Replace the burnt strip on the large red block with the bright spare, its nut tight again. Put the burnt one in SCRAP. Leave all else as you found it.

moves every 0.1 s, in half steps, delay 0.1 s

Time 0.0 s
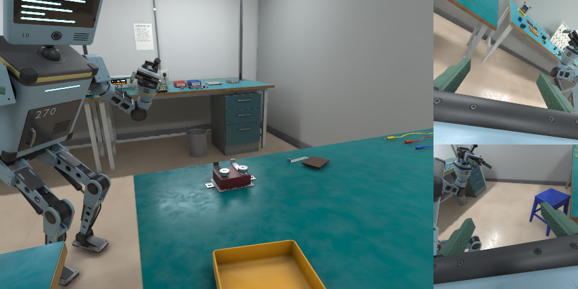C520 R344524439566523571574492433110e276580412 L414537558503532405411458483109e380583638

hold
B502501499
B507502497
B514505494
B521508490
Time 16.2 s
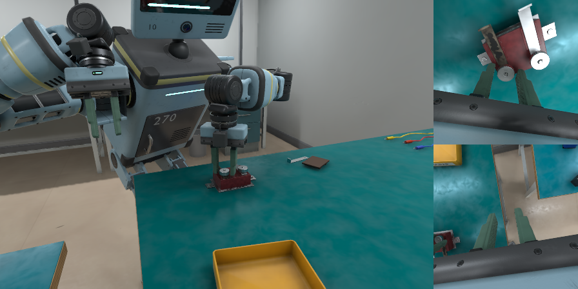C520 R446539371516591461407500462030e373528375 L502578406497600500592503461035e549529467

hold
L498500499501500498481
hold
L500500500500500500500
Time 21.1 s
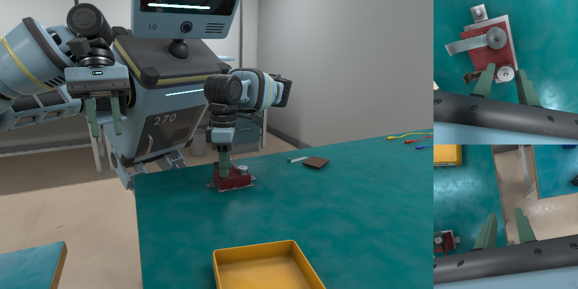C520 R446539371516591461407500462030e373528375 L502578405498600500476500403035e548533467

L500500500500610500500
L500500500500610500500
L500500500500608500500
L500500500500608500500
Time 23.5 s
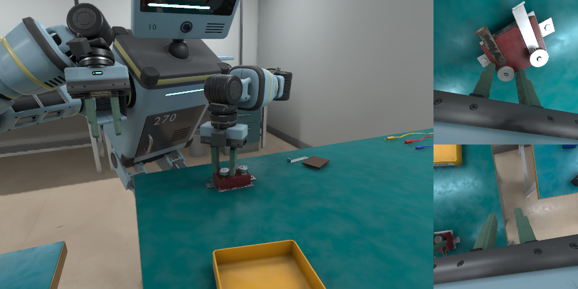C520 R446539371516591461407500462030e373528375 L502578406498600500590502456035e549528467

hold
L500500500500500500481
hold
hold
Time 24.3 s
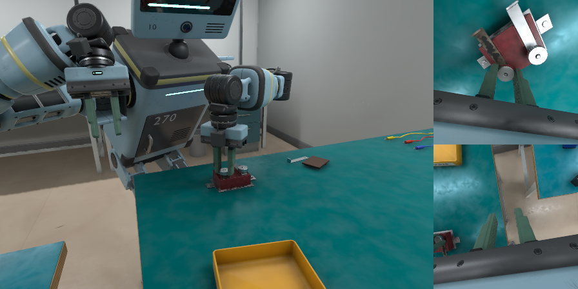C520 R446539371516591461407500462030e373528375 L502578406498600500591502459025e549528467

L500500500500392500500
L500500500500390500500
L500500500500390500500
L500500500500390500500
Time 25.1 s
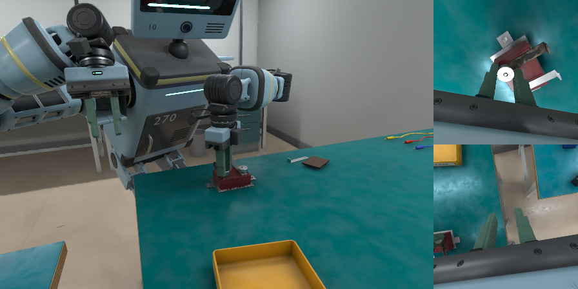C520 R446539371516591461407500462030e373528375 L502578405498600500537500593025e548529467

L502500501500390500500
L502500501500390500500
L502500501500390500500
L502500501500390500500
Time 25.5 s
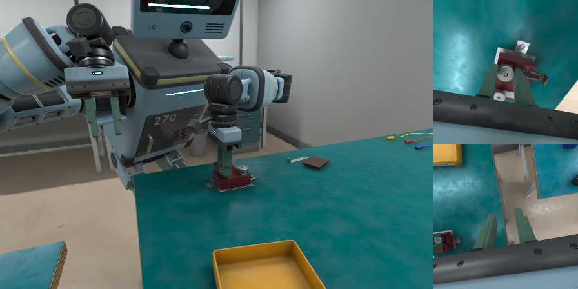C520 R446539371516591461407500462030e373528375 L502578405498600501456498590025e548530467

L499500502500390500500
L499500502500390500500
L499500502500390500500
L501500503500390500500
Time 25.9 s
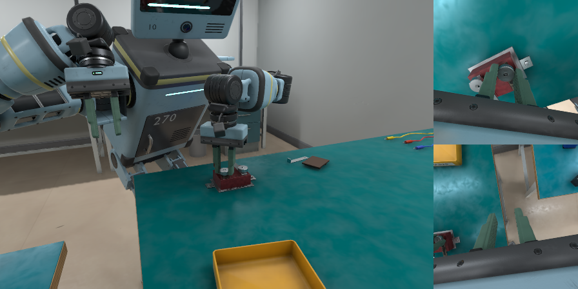C520 R446539371516591461407500462030e373528375 L502578405497600500404497527025e548531467

L499500502500392500500
L499500502500390500500
L499500502500390500500
L499500502500392500500e498514499
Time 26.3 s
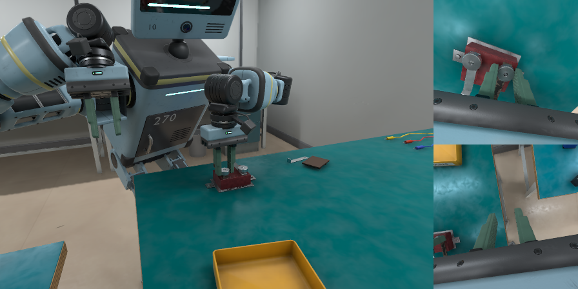C520 R446539371516591461407500462030e373528375 L502578405497600500415498447025e548532467

L499500502500390500500
L499500502500390500500
L499500502500392500500
L499500502500390500500
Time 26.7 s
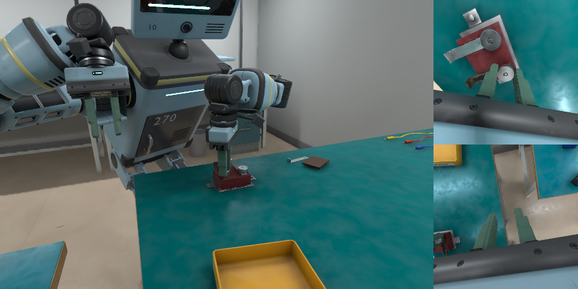C520 R446539371516591461407500462030e373528375 L502578405498600500482499402025e548534467

L499500502500390500500
L499500502500416500500
L499500502500460500500
L499500502500490500500
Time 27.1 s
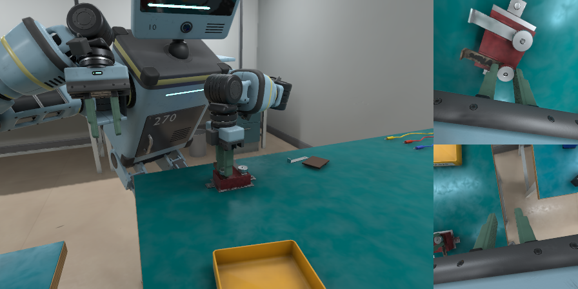C520 R446539371516591461407500462030e373528375 L502578405498600500554501416025e548536467

hold
hold
L499500502500500500510
hold
hold
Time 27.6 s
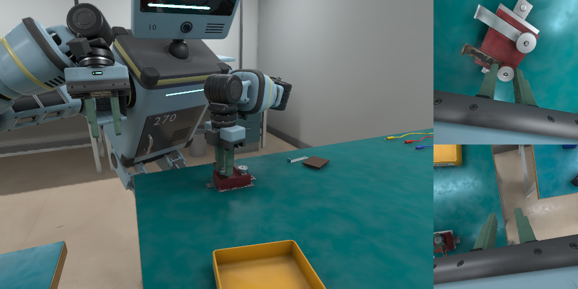C520 R446539371516591461407500462030e373528375 L502578405498600500559501419025e548536467

hold
hold
L500500500500502500500
L500500500500526500500
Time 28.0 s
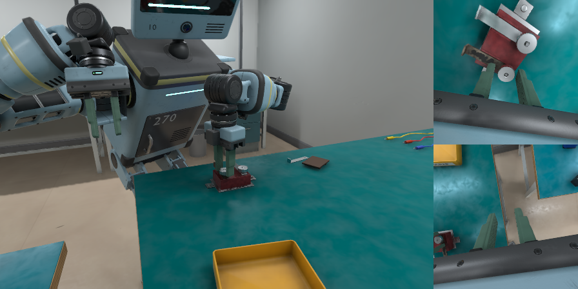C520 R446539371516591461407500462030e373528375 L502578406498600500559501419035e548536467

L500500500500570500500
L500500500500600500500
L501500498500610500500
L501500498500610500500
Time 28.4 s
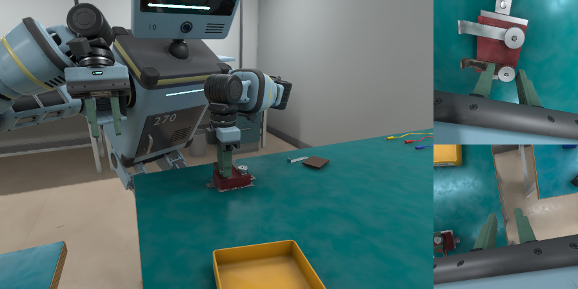C520 R446539371516591461407500462030e373528375 L502578406498600500517500402035e548535467

L500500500500610500500
L500500500500610500500
L500500500500610500500
L500500500500610500500
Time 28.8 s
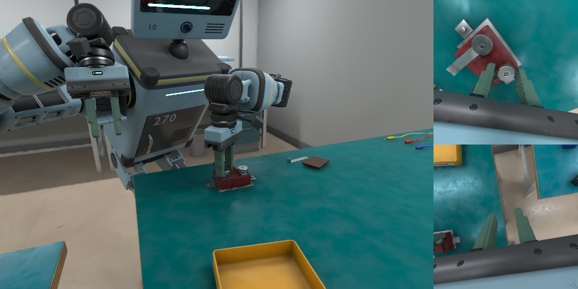C520 R446539371516591461407500462030e373528375 L502578406497600500439499421035e548533467

L500500500500610500500
L500500500500608500500
L500500500500608500500
L500500500500610500500
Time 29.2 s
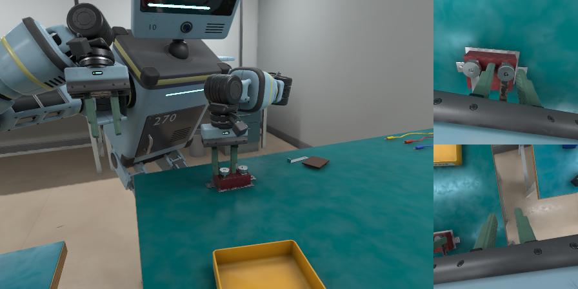C520 R446539371516591461407500462030e373528375 L502578406498600501400498492035e548532467

L500500500500610500500
L500500500500610500500
L500500500500610500500
L500500500499610502500
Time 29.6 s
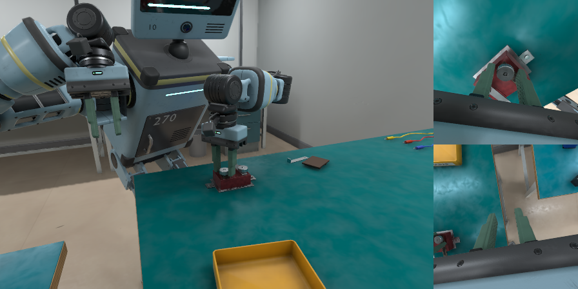C520 R446539371516591461407500462030e373528375 L502578406498600501427498569035e548531467

L500500500499610502500
L500500500500610500500
L500500500500610500500
L500500500500608500500
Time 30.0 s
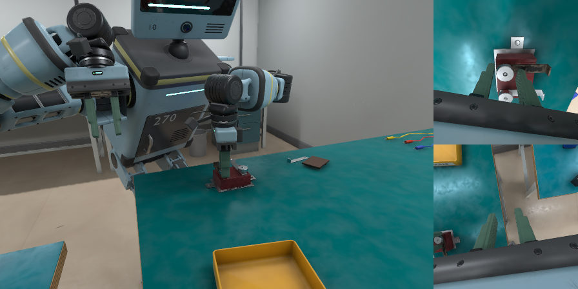C520 R446539371516591461407500462030e373528375 L502578406497600500502500600035e549530467

L501500498500608500500
L501500498500610500500
L500500500500610500500
L500500500500610500500
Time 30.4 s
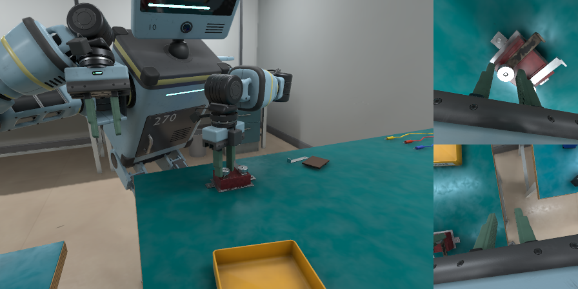C520 R446539371516591461407500462030e373528375 L502578405497600500575502566035e549529467

L500500500500610500500
L500500500500610500500
L500500500500610500500
L500500500500584500500
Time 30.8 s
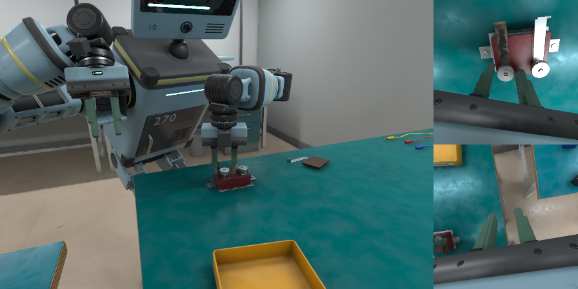C520 R446539371516591461407500462030e373528375 L502578405497600500599503488035e549529467

L500500500500542500500
hold
hold
L500500500500498500481
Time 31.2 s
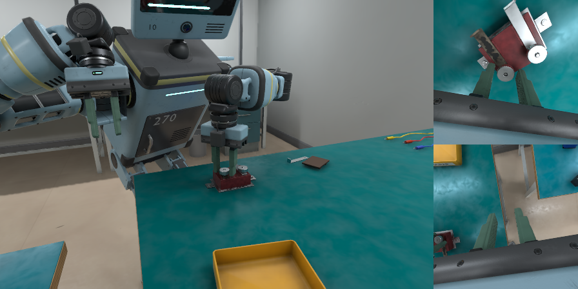C520 R446539371516591461407500462030e373528375 L502578405497600501587503451035e549529467

hold
hold
hold
L500500500500476500500
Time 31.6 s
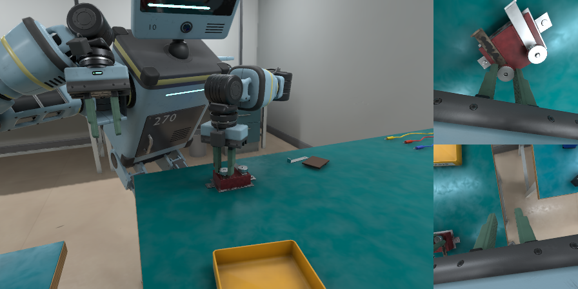C520 R446539371516591461407500462030e373528375 L502578405497600501588503452026e549529467

L500500500500432500500
L500500500500400500500
L500500500500390500500
L500500500500390500500
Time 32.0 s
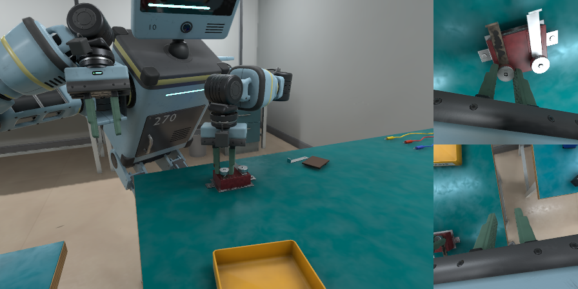C520 R446539371516591461407500462030e373528375 L502578405497600500600503494026e549529467

L500500500500390500500
L500500500500390500500
L500500500500390500500
L500500500500390500500
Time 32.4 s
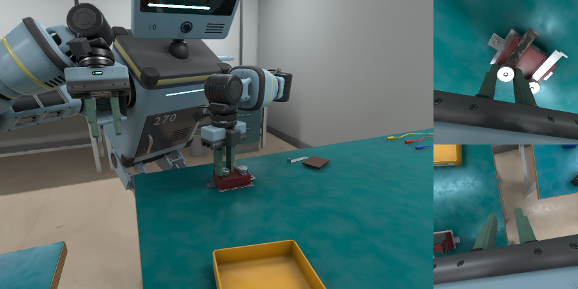C520 R446539371516591461407500462030e373528375 L502578405497600500571502570026e549529467

L500500500500390500500
L500500500500390500500
L500500500500390500500
L500500500500390500500
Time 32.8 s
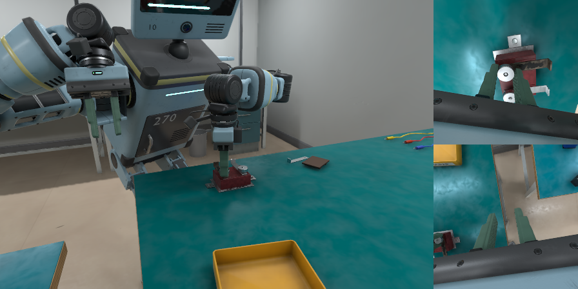C520 R446539371516591461407500462030e373528375 L502578405498600500496500600026e549530467

L500500500500390500500
L500500500500390500500
L500500500500390500500
L500500500500392500500
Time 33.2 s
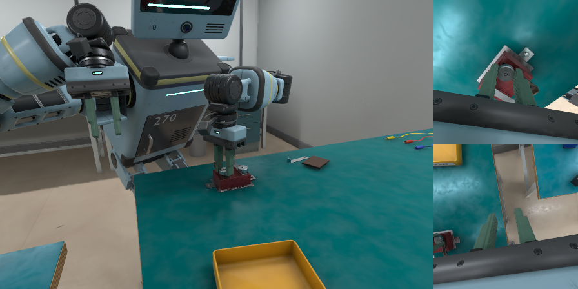C520 R446539371516591461407500462030e373528375 L502578405498600500423498564026e548531467

L500500500500392500500
L500500500500390500500
L500500500500390500500
L499500502500390500500
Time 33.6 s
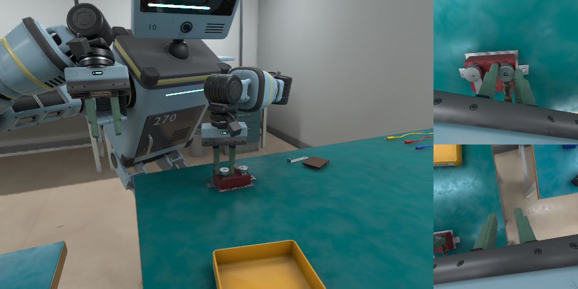C520 R446539371516591461407500462030e373528375 L502578405498600500401498487026e548532467

L499500502500390500500
L500500500500390500500
L500500500500392500500
L500500500500392500500
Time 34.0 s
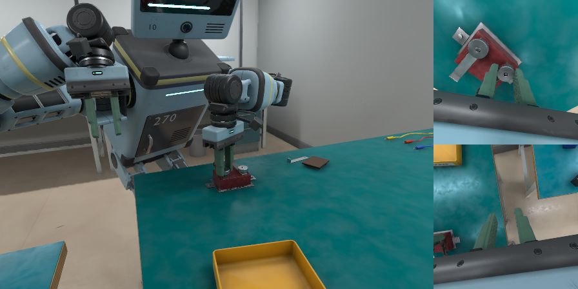C520 R446539371516591461407500462030e373528375 L502578406498600500443499418026e548533467

L500500500500390500500
L500500500500390500500
L500500500500390500500
L500500500500416500500
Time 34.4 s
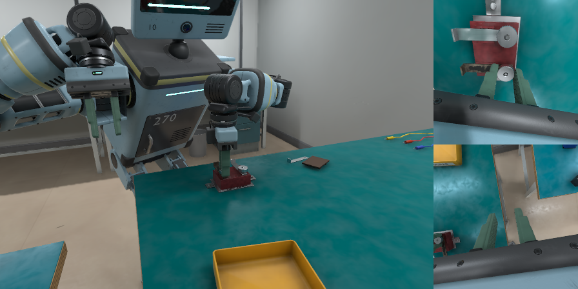C520 R446539371516591461407500462030e373528375 L502578405498600500522501403026e548534467

L500500500500458500500
hold
hold
L500500500500500500510
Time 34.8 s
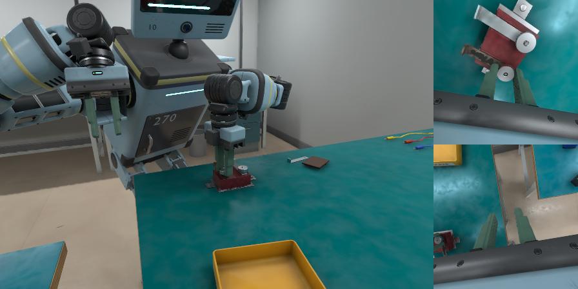C520 R446539371516591461407500462030e373528375 L502578405498600500558502418026e548535467

hold
hold
hold
L500500500500508500500
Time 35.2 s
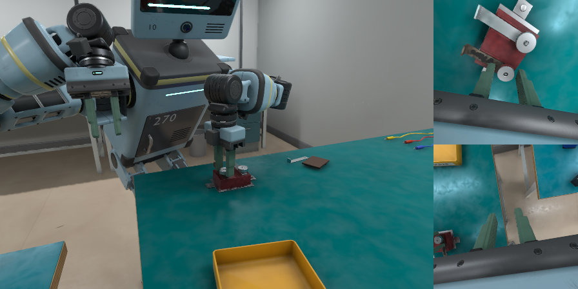C520 R446539371516591461407500462030e373528375 L502578405498600500558502419036e548535467

L500500500500548500500
L500500500500588500500
L500500500500606500500
L500500500500610500500
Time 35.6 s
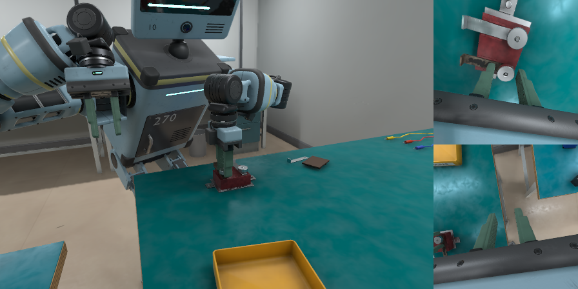C520 R446539371516591461407500462030e373528375 L502578405498600500527501404036e548534467

L500500500500610500500
L500500500500610500500
L500500500500608500500
L500500500500610500500
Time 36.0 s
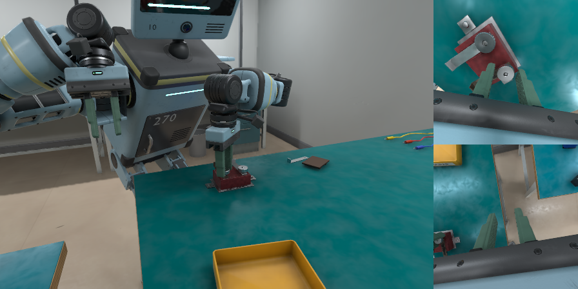C520 R446539371516591461407500462030e373528375 L502578405498600500447499415036e548533467

L500500500500610500500
L500500500500610500500
L500500500500610500500
L500500500500610500500
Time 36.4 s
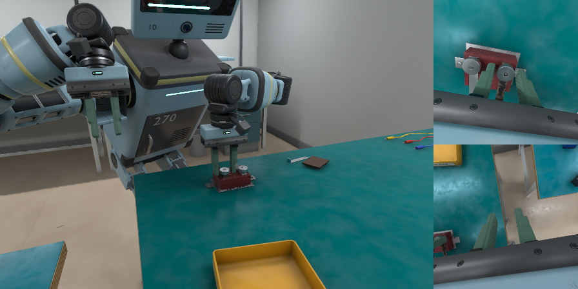C520 R446539371516591461407500462030e373528375 L502578406498600500402498482036e548531467

L500500500500610500500
L500500500500610500500
L502500501500610500500
L500500500500610500500
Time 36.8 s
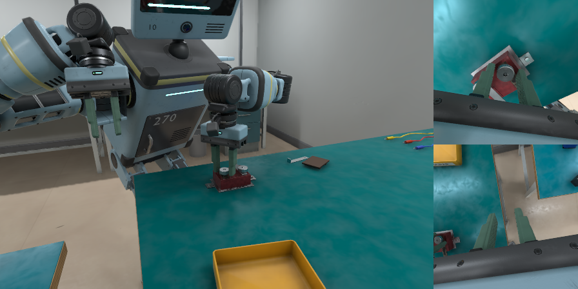C520 R446539371516591461407500462030e373528375 L502578406498600500421498561036e548531467

L500500500500610500500
L500500500500608500500
L500500500500610500500
L500500500500610500500
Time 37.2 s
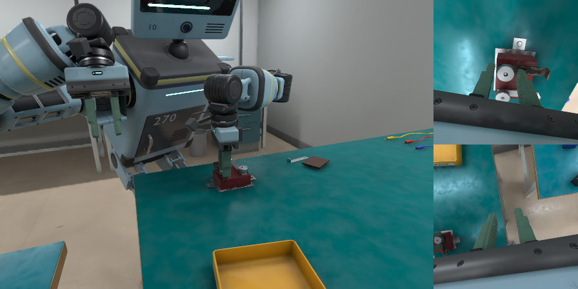C520 R446539371516591461407500462030e373528375 L502578406498600500492500600036e549530467

L500500500500610500500
L500500500500610500500
L500500500500610500500
L500500500500608500500
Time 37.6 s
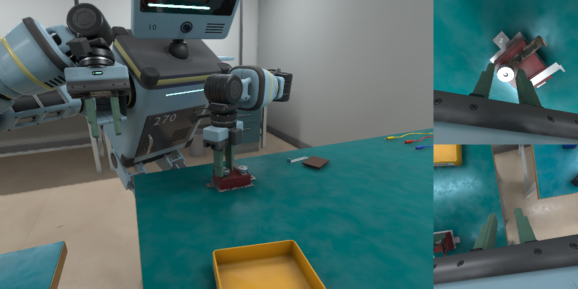C520 R446539371516591461407500462030e373528375 L502578406497600500568502573036e549529467

L500500500501608498500
L500500500501610498500
L500500500500610500500
L500500500500602500500
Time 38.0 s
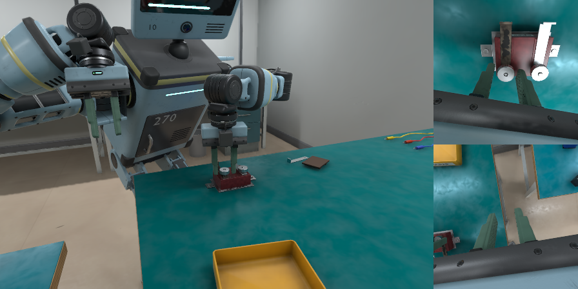C520 R446539371516591461407500462030e373528375 L502578406498600500600502499036e549529467

L500500500500564500500
L500500500500524500500
hold
L500500500500498500481
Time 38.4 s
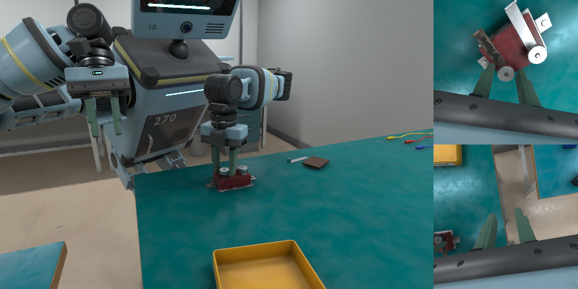C520 R446539371516591461407500462030e373528375 L502578406498600500587502451036e549528467

L500500500500498500500
hold
hold
L500500500500492500500
